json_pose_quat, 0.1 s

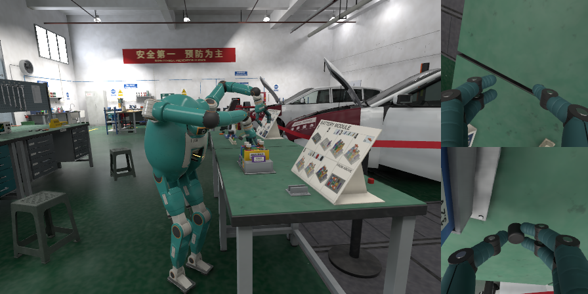R 398 249 65, 16 34 -93, -90 44 0, 16, tips 0 -17 145, 12 16 146, -12 16 146. L 308 554 201, 21 23 -95, -47 -83 -31, 50, tips 0 34 145, 12 -33 147, -12 -32 147. Base. Camera 1101 -1073 378, -58 79 -19, 81 59 -3
{"right": {"position": [0.398, 0.249, 0.065], "rotation": [0.161, -0.517, 0.834, 0.102], "gripper": 0.016, "thumb": [0.000, -0.017, 0.145], "index": [0.012, 0.016, 0.146], "middle": [-0.012, 0.016, 0.146]}, "left": {"position": [0.308, 0.554, 0.201], "rotation": [0.142, -0.953, 0.258, -0.070], "gripper": 0.050, "thumb": [0.000, 0.034, 0.145], "index": [0.012, -0.033, 0.147], "middle": [-0.012, -0.032, 0.147]}, "base": [0.000, 0.000, 0.000]}

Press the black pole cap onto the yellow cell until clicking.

{"right": {"position": [0.398, 0.249, 0.069], "gripper": 0.001, "thumb": [0.000, -0.009, 0.143], "index": [0.012, 0.011, 0.144], "middle": [-0.012, 0.010, 0.144]}, "left": {"thumb": [0.000, 0.034, 0.146], "index": [0.012, -0.032, 0.147], "middle": [-0.012, -0.033, 0.147]}}
